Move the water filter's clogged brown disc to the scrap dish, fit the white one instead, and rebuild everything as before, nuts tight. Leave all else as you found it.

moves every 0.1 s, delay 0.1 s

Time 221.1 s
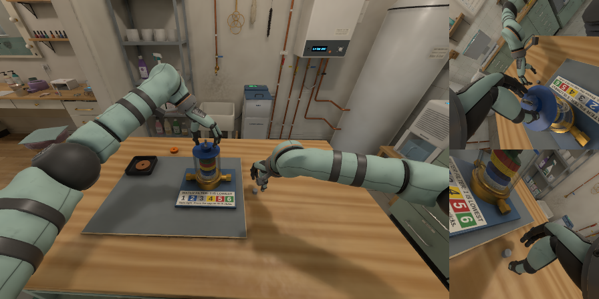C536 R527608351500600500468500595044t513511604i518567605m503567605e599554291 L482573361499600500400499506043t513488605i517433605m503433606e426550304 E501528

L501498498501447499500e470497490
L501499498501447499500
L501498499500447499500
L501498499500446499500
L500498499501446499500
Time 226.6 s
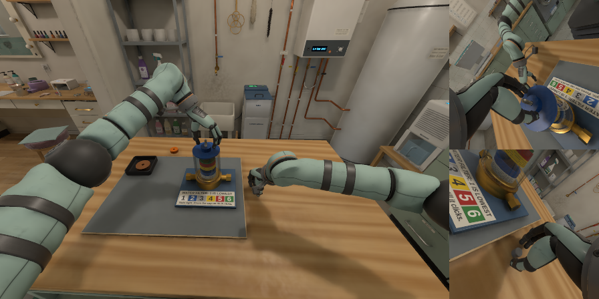C536 R525617350500600500468500595033t513517605i518561605m503563605e597560292 L483573361500600500403500523043t512488604i517433605m503433605e432549305 E501528

Rt500506499i500495499m500497499 L499498497501448499500
Rt500498500i500501500m500499500 L500498498500447499500
L501498499500446499500
R501499500 L501498499501446499500
L501499499501447499500
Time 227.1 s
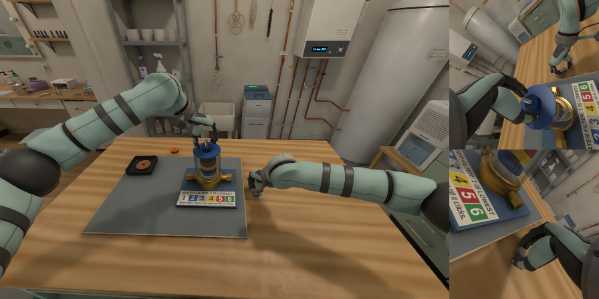C536 R525618350500600500468500595028t513520604i518559605m503561605e597560292 L483573361499600500426499433043t512488604i517433605m503433605e412548300 E501528

L500498499500447499500
L501498499500446499500
L501498499500446500500
L500498499500446500500
L500498499500446501500
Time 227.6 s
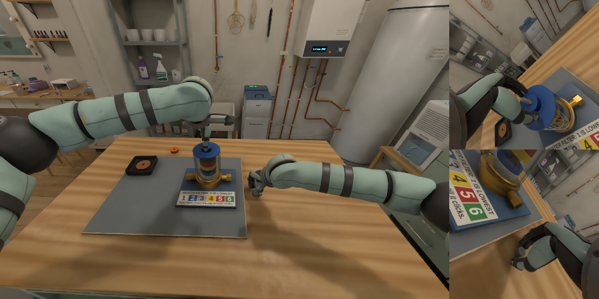C536 R525618351500600500468500595029t513519604i518560605m503561605e597560292 L483574361500600499518499402043t512488604i517433605m503433605e421534302 E501528

L500498499500446501500
L500498499500447501500
L499497498500452501500
L499498497500459501500e553503494
L499499497500465500500
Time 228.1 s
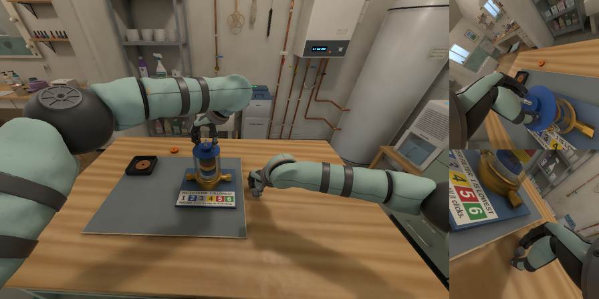C536 R525618351500600500468500595029t513519604i518560605m503561605e596560292 L482574361500600499592500462043t512488604i517433605m503433605e449524301 E501528

L500498498501479500500
hold
L499498498
L497498498500500500500
hold
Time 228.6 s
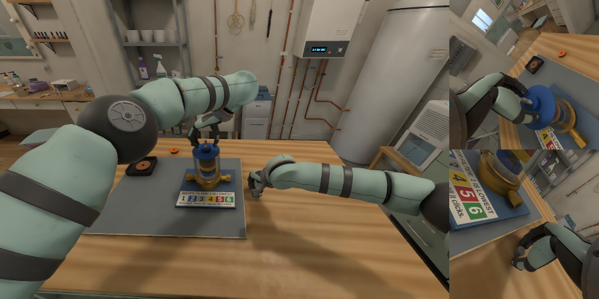C535 R525618351500600500468500595029t513519604i518560605m503561605e596561292 L483574361500600500600500494043t512488604i517433605m503433605e464526298 E501528

L499499498
hold
Lt500497500i500503500m500503500
Lt500494500i500505500m500505500
Li500505500m500505500
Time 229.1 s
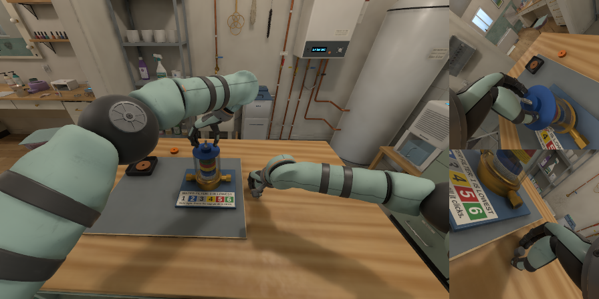C535 R525618351500600500468500595029t513519604i518560605m503561605e596561292 L483574361500600500600500494042t512488604i517433605m503433605e464526298 E501528

Lt500495500i500505500m500505500
Lt500496500i500505500m500505500
Lt501495499i500504499m500502499
Lt502480494i500514496m500507497
Lt500497500i500503500m500502500
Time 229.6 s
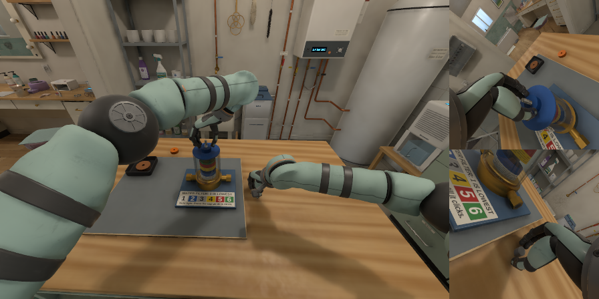C535 R525618351500600500468500595029t513519604i518560605m503561605e596561292 L483574361500600500600500494027t513480604i517441605m503441605e464526298 E501528

L498499498500504500500t501486496i500510498m500506499
L498499498500522500500t499509503i500493502m500498502e478482500
L498499498500542499500m500497501
L498498498500551499500t499511502
L499499498500554499500t499509501
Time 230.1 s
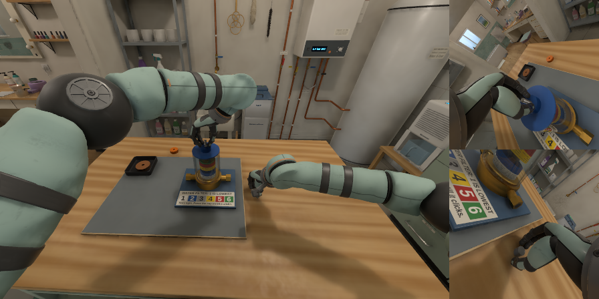C536 R525618351500600500468500595029t513519604i518560605m503561605e596561292 L482574361499600500593501462017t513473604i517445605m503444605e453518298 E501528

L500499499499553499500t500504500
R500499499 L500498499499553500500t500501500
L499498498500553500500t500499500
L499499498500553499500
L499499499499553499500
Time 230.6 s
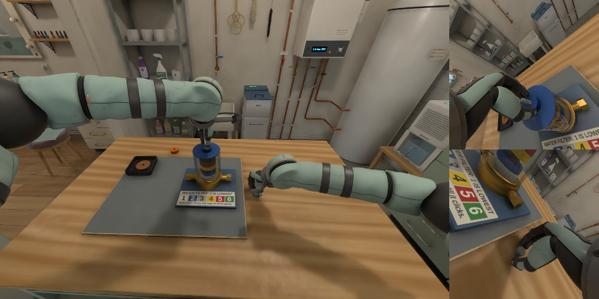C536 R525618351500600500468500595029t513519604i518560605m503561605e597561292 L483574361499600500516500401027t513481604i517442605m503441605e423522298 E501528

L498499499499552499500
L498499499500552499500
L499499500500549499500
L500500500500531499500
L500500499
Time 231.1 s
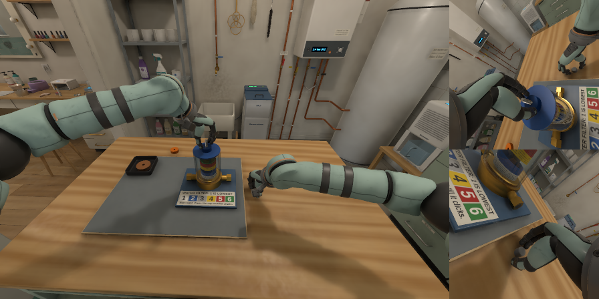C535 R525618351500600500468500595029t513519604i518560605m503561605e597561292 L483573361499600501426500432026t513480604i517442605m503441605e410537298 E501528

hold
hold
hold
hold
L500499500
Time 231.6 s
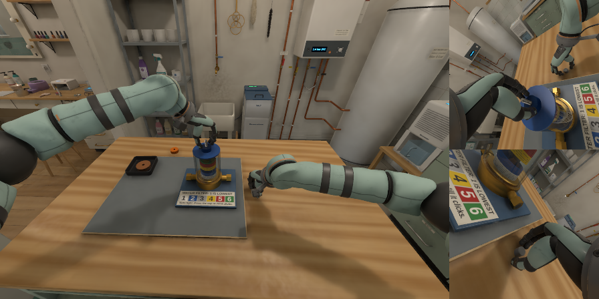C535 R525618351500600500468500595029t513519604i518560605m503561605e597561292 L483574361500600501421500439026t513480604i517442605m503441605e410539299 E501528

L500499501
hold
hold
hold
Lt500505500i500494500m500495500
Lt500511500i500489500m500489500
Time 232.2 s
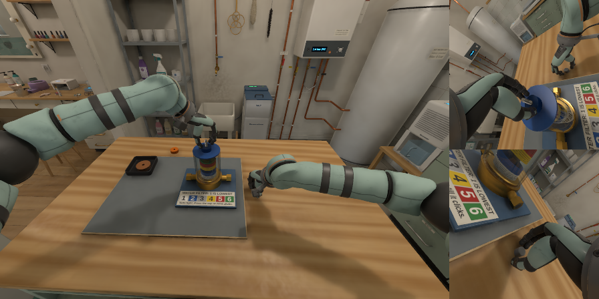C536 R525618350500600500468500595029t513519604i518560605m503561605e597561292 L483574361500600501421500439027t513480604i517441605m503441605e410539299 E501528

hold
hold
hold
hold
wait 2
R501493499 L500491499
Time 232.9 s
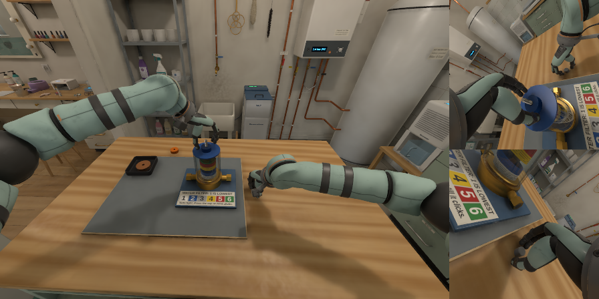C536 R525618351500600500468500595029t513519604i518560605m503561605e597561292 L483574361500600501421500439048t513491604i517431605m503430605e410539299 E501528

R503483500 L500477499
R504477500 L490473502499496500500
R504476500 L472480508500487500500
R503482500 L457496515500477500500
R500490500 L450515521500471500500e482498490
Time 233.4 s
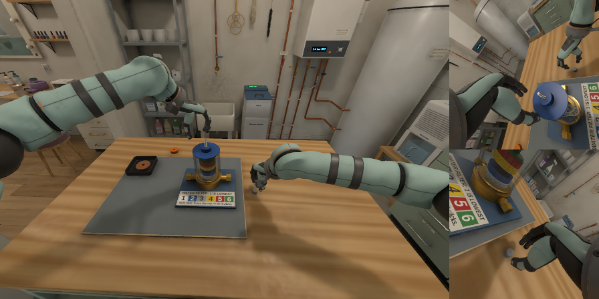C535 R527609351500600500468500595029t513519604i518560605m503561605e598556291 L475565364500600500430500429048t513491604i517431605m503430605e408535297 E501528

L451528525500467500500
R500499499 L454535527500465500500
L460539527501466501500
L465540526501469501500
L473535521501476501500
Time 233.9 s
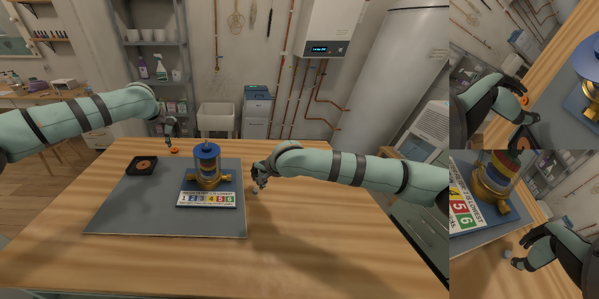C536 R527608351500600500468500595029t513519604i518560605m503561605e599555291 L450583379500600500485500401048t513491604i517431605m503430605e403537294 E501528

L482526515501485501500
L491515509501492500500
L496507503500496500500
L499502500
hold
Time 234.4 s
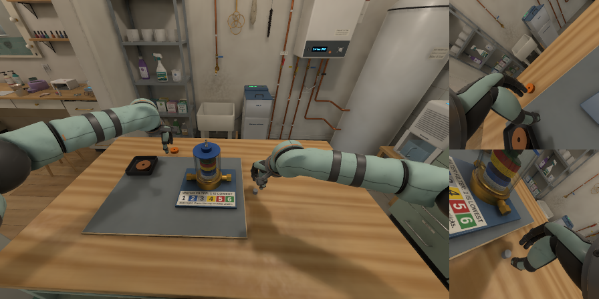C536 R527608351500600500468500595029t513519604i518560605m503561605e599555291 L442594385500600499506499400048t513491604i517431605m503430605e406542297 E501528

hold
L500498499501499500500
hold
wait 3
R501499499
L501498498
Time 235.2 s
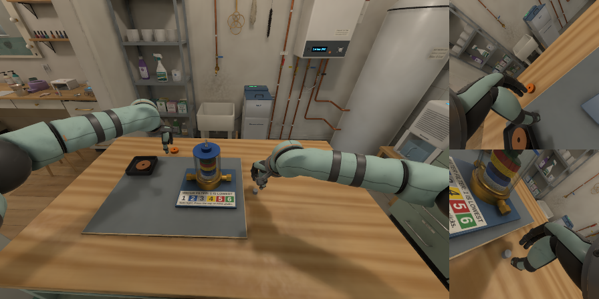C536 R527608351500600500468500595029t513519604i518560605m503561605e599555291 L442594385500600500507500400048t513491604i517431605m503430605e406543297 E501528

R501498499
L500498498
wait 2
L500498498
R500498499e499500502 L500497498e503500502
Re500502503 Le502502502
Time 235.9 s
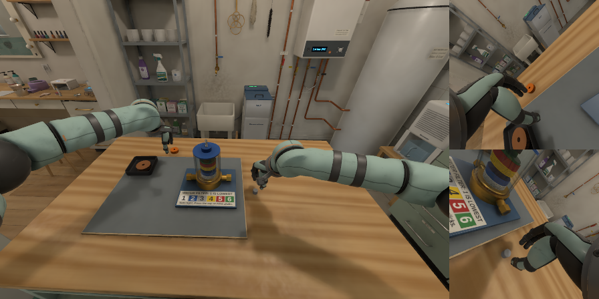C536 R527608351500600500468500595029t513519604i518560605m503561605e599555291 L442594385500600500507500400048t513491604i517431605m503430605e406542297 E501528

R500497499e501505503 Le500506503
Re501506504 L501497499e499508503
Re502507504 Le499508503
Re502508505 Le498510504
Re502509505 L500496498e498511504
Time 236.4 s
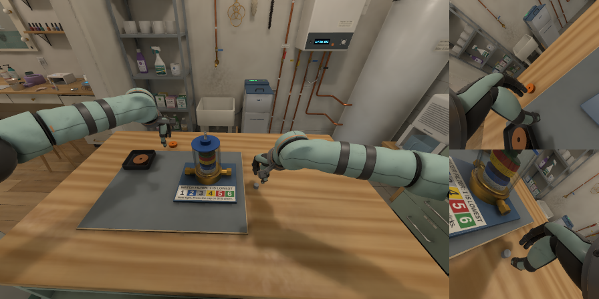C537 R527601348500600500468500595029t513519604i518560605m503561605e600550289 L442587382500600500507500400048t513491604i517431605m503430605e405538294 E501528

R500497498e502510505 Le498512504
Re502509505 Le498511504
Re502511506 Le498512505
Re502511507 Le498514505
Re502512507 Le498516506
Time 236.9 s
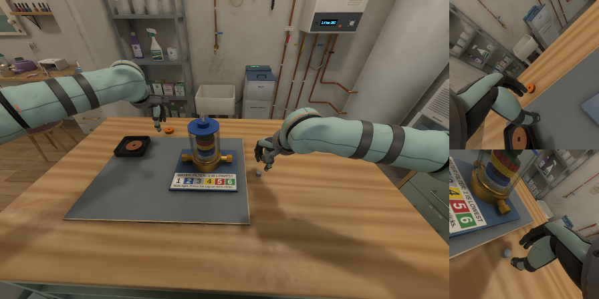C540 R527589341500600500468500595029t513519604i518560605m503561605e602543285 L442574375500600500507500400048t513491604i517431605m503430605e402531289 E501528

Re501514507 Le499517506
Re501512506 L500497499e500514506
Re500511506 Le500513506
R500499498e500512507 L500499498e500514506
R500499499e500514508 Le501516507
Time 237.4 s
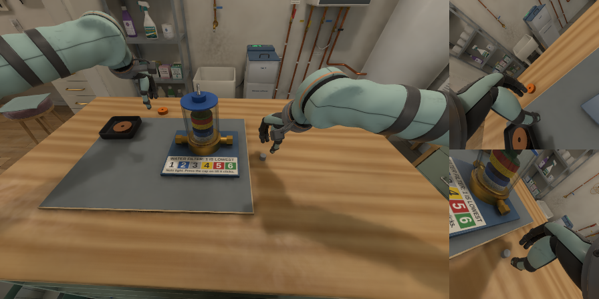C544 R527574333500600500467500595029t513518604i518560605m503561605e603534279 L442559367500600500507500400048t513491604i517431605m503430605e400524282 E501528

Re500513507 L500499499e501515507
R500499500 L500499499e502510506
Le502506504
hold
hold
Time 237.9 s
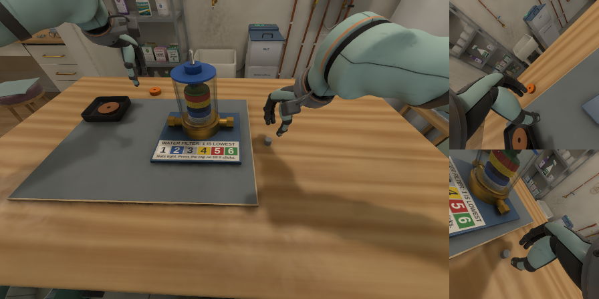C547 R527562326500600500467500594029t513518604i518560605m503561605e603527275 L441548360500600500507500400048t513491604i517431605m503430605e399518277 E501528

hold
hold
hold
hold
L497504510
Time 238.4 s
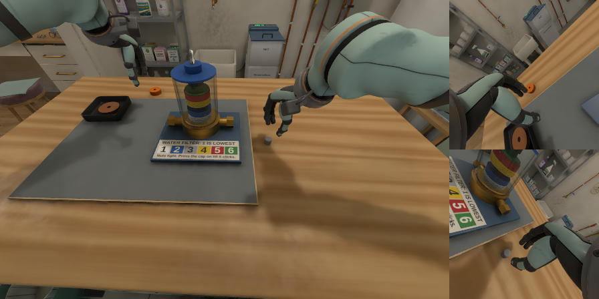C547 R527562326500600500467500594029t513518604i518560605m503561605e603527275 L441548360500600500507500400048t513491604i517431605m503430605e399518277 E501528

L493510523
L491514532
L490516537
L490518538
L490518536
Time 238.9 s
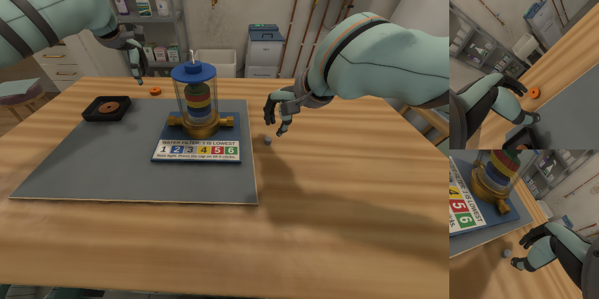C547 R527562326500600500467500594029t513518604i518560605m503561605e603527275 L437554373501600499507499400048t513491604i517431605m503430605e406523284 E501528

L493517527501501501500
L497514517
L499509508
L499503502
L500500499
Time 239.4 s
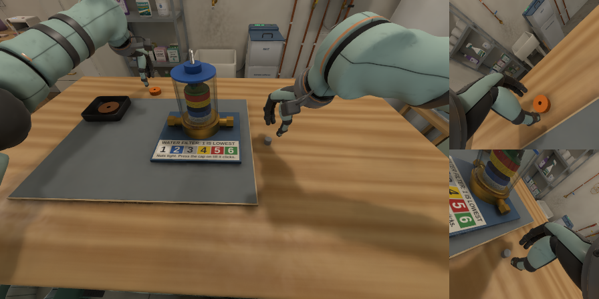C547 R527562326500600500467500594029t513518604i518560605m503561605e603527275 L434562387500600500506500400048t513491604i517431605m503430605e421530291 E501528

hold
L500499498
hold
hold
hold
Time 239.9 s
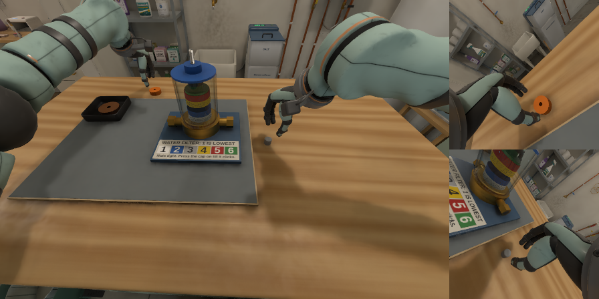C547 R527562326500600500467500594029t513518604i518560605m503561605e603527275 L434563388500600500506500400048t513491604i517431605m503430605e422530292 E501528

hold
hold
L500500495
hold
hold
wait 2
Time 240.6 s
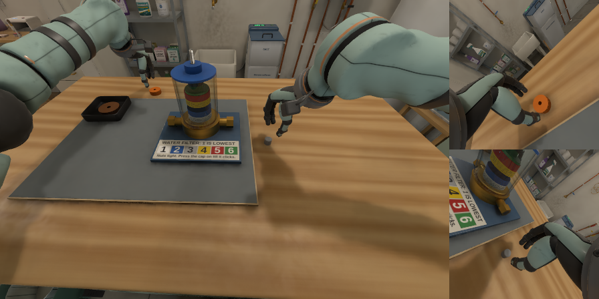C547 R527562326500600500467500594029t513518604i518560605m503561605e603527275 L434563387500600500506500400048t513491604i517431605m503430605e420531291 E501528

L505508498
L508518498
L505521498
L501518497
L500510497
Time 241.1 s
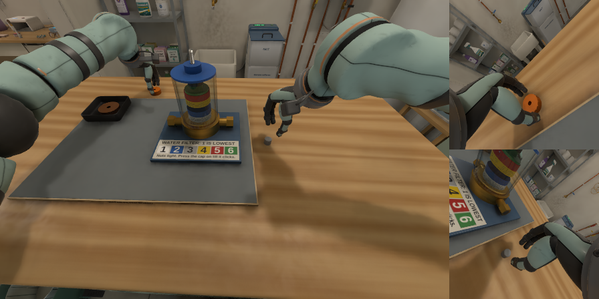C547 R527563326500600500467500594029t513518604i518560605m503561605e603527275 L436571387500600500506500400048t513491604i517431605m503430605e420534292 E501528

hold
hold
hold
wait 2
L500498498
hold
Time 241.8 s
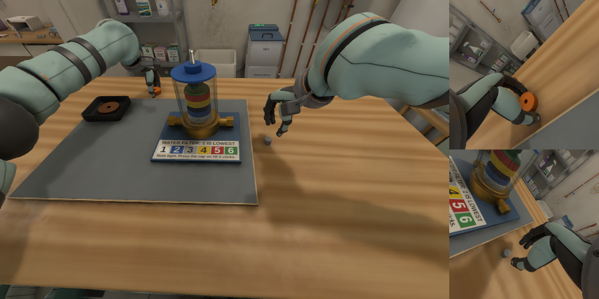C547 R527563326500600500467500594029t513518604i518560605m503561605e603527275 L436573387500600500506500400048t513491604i517431605m503430605e419535292 E501528

hold
Lt500496500i500503500m500503500
Lt500491500i500508500m500508500
Lt500488500i500512500m500512500
Lt500497500i500502500m500501500
Lt501492499i500504499m500502499
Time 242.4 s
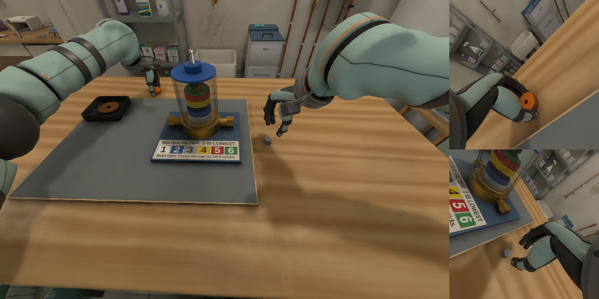C547 R527563326500600500467500594029t513518604i518560605m503561605e603527275 L436572387500600500506500400032t513483605i517439606m503438606e419535292 E501528

Lt501486497i500507498m500503498
L500496498500499500500t501484496i500510497m500505498
L501484496t501484496i500511498m500506499
L504470492500498500500
L510458481500493500500
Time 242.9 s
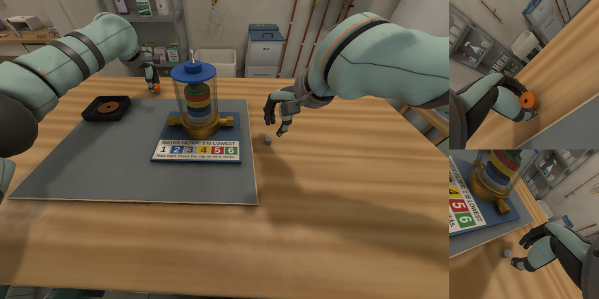C547 R527563326500600500467500594029t513518604i518560605m503561605e603527275 L436568387500600500508500400030t513481604i518439605m503438605e419534292 E501528

L517451469500488500500e491468490
L522450461500485500500
L524451457500483500500
L525451456499481500500
L526453456499480500500
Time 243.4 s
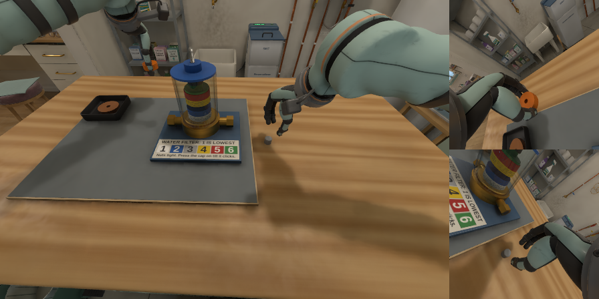C547 R527562326500600500467500594029t513518604i518560605m503561605e603527275 L447542369500600501533501406030t513481604i518439605m503438605e414516285 E501528

L526454455499481500500
L527455454499482500500
L527458454499483500500
L525463456500485500500
L519475465500489501500
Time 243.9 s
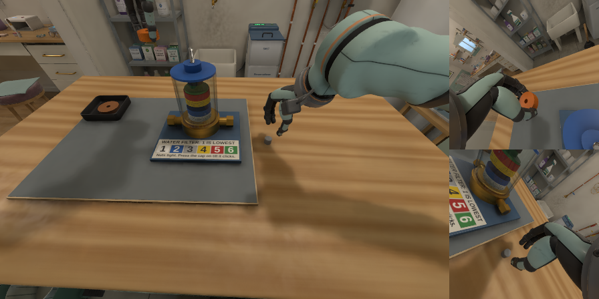C547 R527562326500600500467500594029t513518604i518560605m503561605e603527275 L462519345500600500563500422030t513481604i518439605m503438605e423497277 E501528

L513486476499494501500
L507493486499497500500
L503497493
L501498497
L500498498
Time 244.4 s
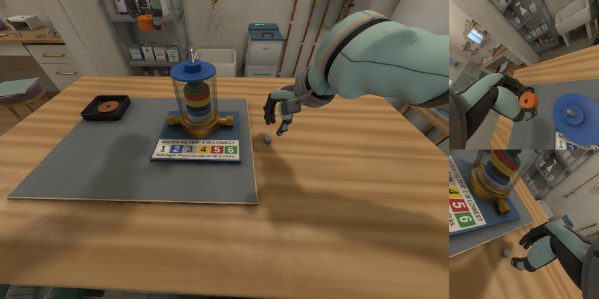C547 R527562326500600500467500594029t513518604i518560605m503561605e603527275 L467514336499600500569500428030t513481604i518439605m503438605e428488271 E501528

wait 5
L499499499
hold
hold
L499499499
R500499499
R500500499e499501501 L499499499e502498501
Re498498500 Le501495501
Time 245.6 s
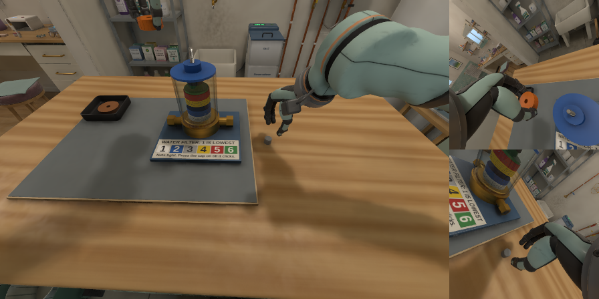C547 R527563326500600500467500594029t513518604i518560605m503561605e603527275 L467514336500600500569500428030t513481604i518439605m503438605e429489271 E501528

Re498496499 L500499498e500494502
Re498495498 Le500494503
R499500499e497494498 Le500493503
Re497493497 Le500491502
Re497491496 Le500490502
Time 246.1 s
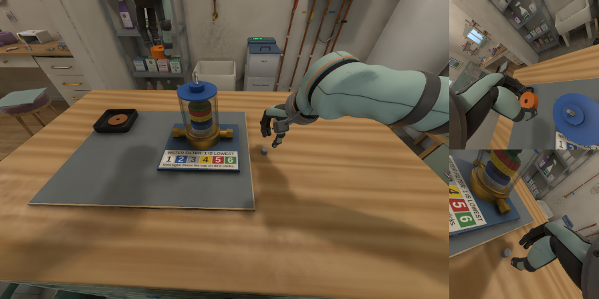C545 R527572332500600500467500595029t513518604i518560605m503561605e603533279 L467524342499600500569500428030t513481604i518439605m503438605e428493276 E501528

Re497491496 L499500499e500490502
Re496492496 Le500490502
Re496492496 Le501489502
Re495491496 Le502489501
Re496491496 Le502491501
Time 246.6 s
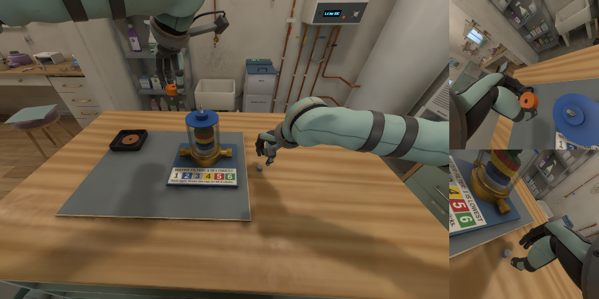C541 R527587340500600500467500595029t513518604i518560605m503561605e602543285 L468539351499600500569500428030t513481604i518439605m503438605e427501284 E501528

Re496493496 Le502492502
Re495492496 L499498499e502491501
R499498499e495491496 L500498498500500499500e502490501
Re495492496 Le502491501
Re495492496 L499498498e503491501
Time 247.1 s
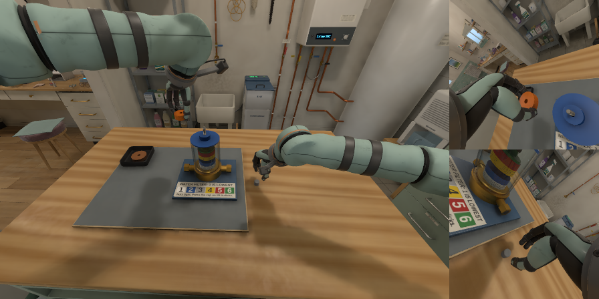C537 R527601347500600500468500595029t513518604i518560605m503561605e600550289 L468553358500600500569500428030t513481604i518439605m503438605e428508291 E501528

R500499499e495492496 L499498499e503492501
R500498499e496494497 Le503495501
Re497497498 Lt502485496i498511497m501506498e502497501
R500498499 L499498499
Re498498500 Le502499501
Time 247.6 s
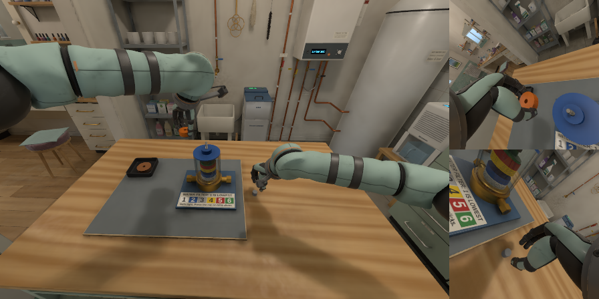C535 R528610352500600500468500595029t513518604i518560605m503561605e598556292 L468562363500600500569500428030t513481604i517439605m503439605e428513295 E501528

hold
hold
hold
hold
hold
L512500497
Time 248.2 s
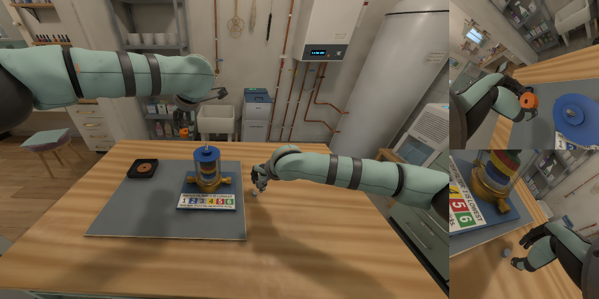C535 R528611353500600500468500595029t513518604i518560605m503561605e598556292 L468563363500600500569500428030t513482604i517439605m503439605e428513295 E501528

L524503496
L528505497
L527506497
L521507497
L514508498
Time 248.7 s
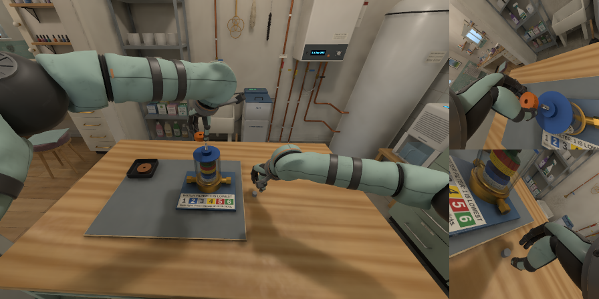C535 R527611353500600500468500595029t513518604i518560605m503561605e598556292 L480566362500600500569500428030t513482604i517439605m503439605e438514297 E501528

L506505498
L500502498
Lt500484496i500510498m501505499
L499499498
hold
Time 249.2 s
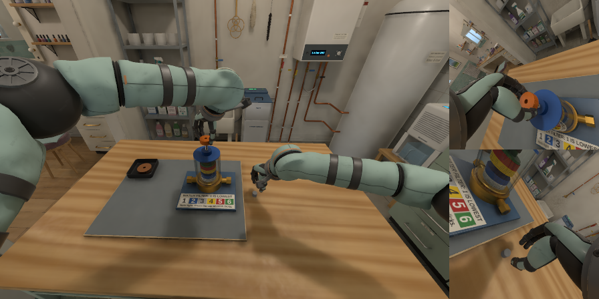C535 R528611353500600500468500595029t513518604i518560605m503561605e598556292 L483569362500600500569500428030t513482604i517439605m504439605e441516298 E501528

hold
hold
L499499500
hold
L499500499
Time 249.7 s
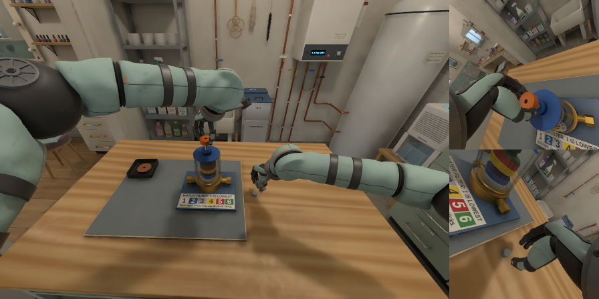C535 R527611353500600500468500595029t513518604i518560605m503561605e598556292 L483569362500600500569500428030t512481604i517439605m504438605e441516298 E501528

L499500499501499500500
L499500499
L499500498500500500500
L499500498
L499500499
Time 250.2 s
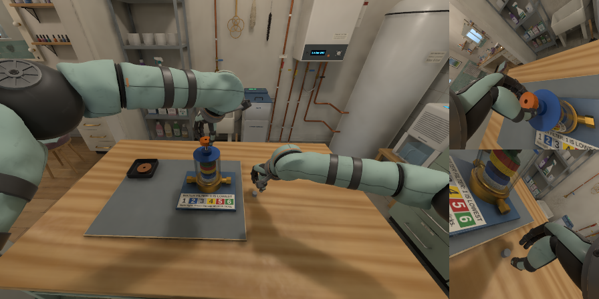C535 R527611353500600500468500595029t513518604i518560605m503561605e598556292 L483570362500600500569500428030t512481604i517439605m504438605e441516298 E501528

L499501499
hold
L499499498
hold
hold
L500500499t502480495i500513497m500507498
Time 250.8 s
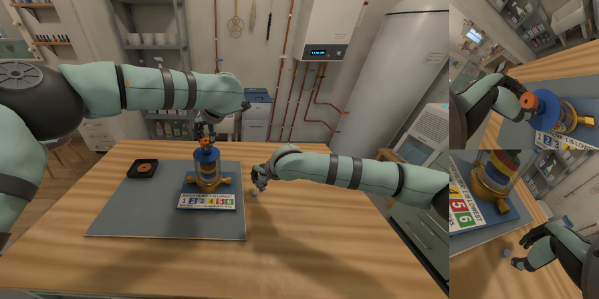C535 R527611353500600500468500595029t513518604i518560605m503561605e598556292 L483571362500600500569500428030t512481604i517439605m504438605e441517299 E501528

L500502499t504469488i500521493m500511496
L499503499t505463484i500525491m500513496
L499504498i499525491m501513496
L499505498t505466485
L499505499t504470489i498520494m500510497
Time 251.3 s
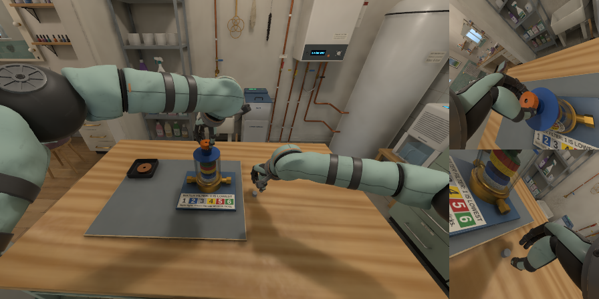C535 R528611353500600500468500595029t513518604i518560605m503561605e598556292 L483573362500600500569500428028t512480604i519440605m504439605e441517299 E501528

L499504499t503477493i499516496m500508498
L499503499t503484496i499511498m500505499
L499501499t502488497i498509498m501504499
L499500499500504500500t502491498i499507498m501503499
L500500499500522500500t502493499i499505499m501502500
